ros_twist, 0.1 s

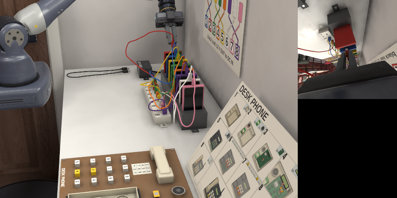R 668 93 992, 0 -70 -72, 100 -1 0, 11. Base. Camera 312 -1496 1535, 14 88 -44, 99 -17 -1

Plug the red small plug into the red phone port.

twist: {linear: {x: 0.008, y: -0.002, z: -0.021}, angular: {x: 0.00, y: 0.00, z: 0.00}}
gripper: {position: 0.000}
cmd_vel: {linear: {x: 0.000, y: 0.000}, angular: {z: 0.00}}
